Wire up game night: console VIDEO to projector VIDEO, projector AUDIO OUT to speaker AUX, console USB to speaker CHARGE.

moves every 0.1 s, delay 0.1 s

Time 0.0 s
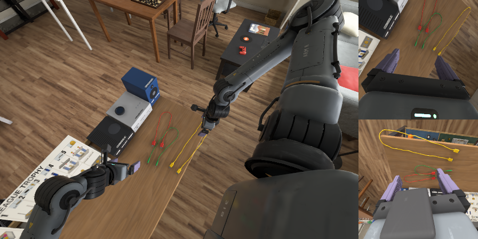C565 R529679326484598508476505403094e589559349 L441665276511590542599493488094e416600176

hold
B501499504
B505496514
B510493528
B515490542
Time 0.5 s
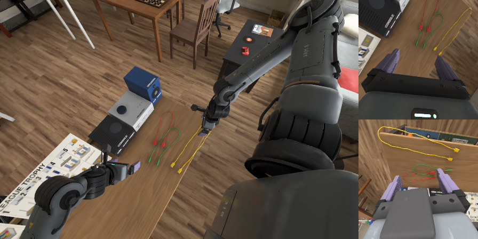C563 R533676327484598508476504403094e592556350 L445662277512590541599493488094e419597177

B519487554
B522485563
B524484568
B526483571
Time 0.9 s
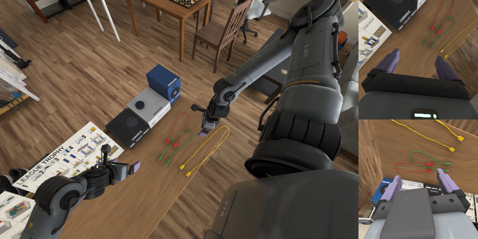C564 R530679327484598508479505402094e593559349 L444665275510590542599493491094e421600175

B526483572
B524483569
B522485563
B520487555
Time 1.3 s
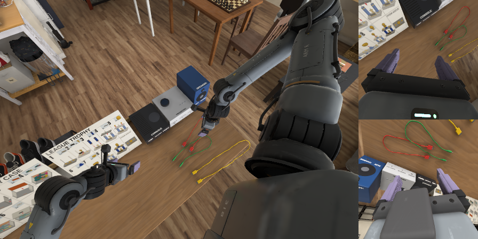C563 R531676332484598508478505403094e594556353 L444662280511590542599493490094e420597181

B516489545
B511492533
B506496518
hold
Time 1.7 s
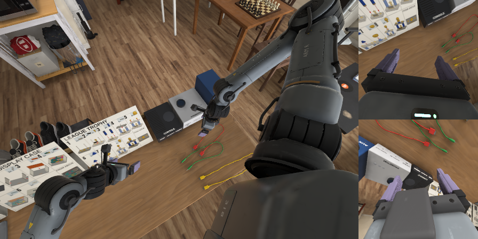C564 R530678328484598508476505403094e591558349 L442664277512590542599493488094e417599178

hold
hold
hold
hold
hold
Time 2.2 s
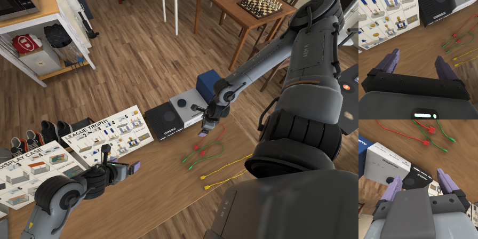C564 R531678327484598509476505403094e591558349 L443664278512590541599493487094e417599178

R501502499499503500500
R502505498496508501500
R504508496494514501500
R506511495492520501500
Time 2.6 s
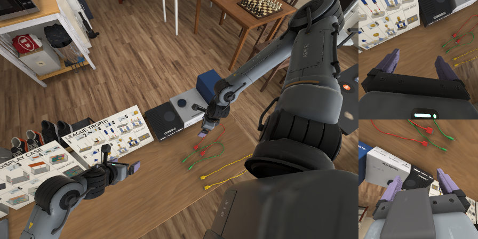C564 R532679327484599507470502405094e591558349 L443664278512590541599493487094e417599178

R508515492489525501500
R509517491487530501500
R510518491485534500500e506509498
R511519491484537500500e507511497
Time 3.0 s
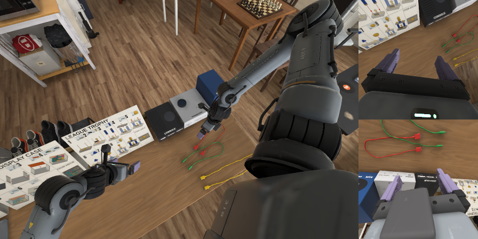C564 R535686323483598495432485428094e592561349 L443664278512590541599493487094e417599178

R512520490484539499500
R514520490483540498500
R514519490482540497500
R514517491483538496500
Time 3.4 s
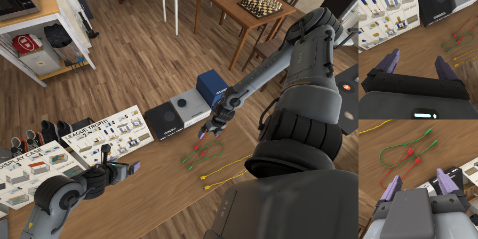C564 R540694319479596483406475477094e595565348 L443664278512590541599493487094e417599178

R515515492484536495500
R514513493485534495500
R513512494486530496500
R513510494487525496500
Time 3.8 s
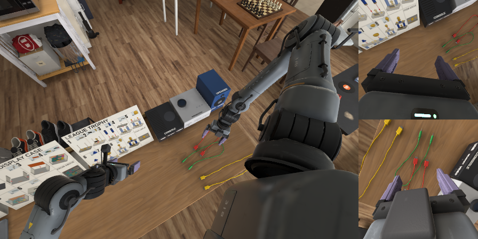C564 R547702315471592472411485543094e596568348 L443664278512590541599493487094e417599178

R511507495489521496500
R508505497492516497500
R506504498494511498500
R503502498496506499500
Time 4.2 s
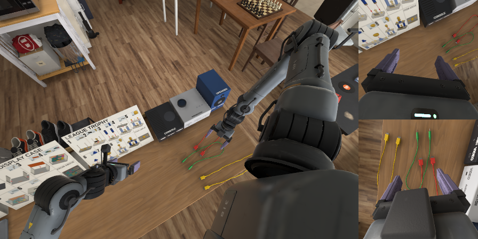C564 R551705313467589467426497567094e597571347 L443664278512590541599493487094e417599178

R501501499
hold
hold
R491508504501500500460
R482519508501500500460
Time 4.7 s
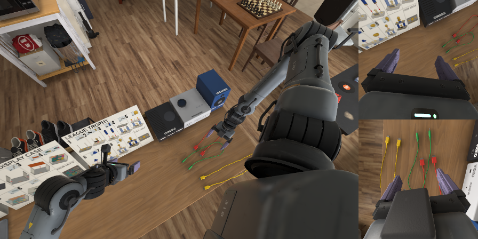C564 R552705313466588466429500571094e597572347 L443664278512590541599493487094e417599178

R474528511500499500460
R470534514
R470537515500499499500
R474535513500499499460
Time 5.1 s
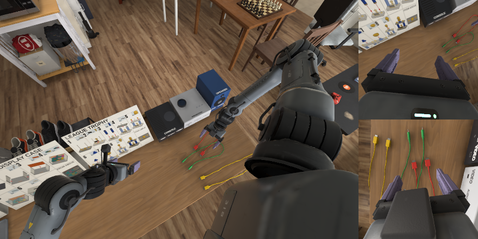C564 R542717318466588466429500570086e597587344 L443664278512590541599493487094e417599178

R482527507501499500469
R490518501
R496509499
hold
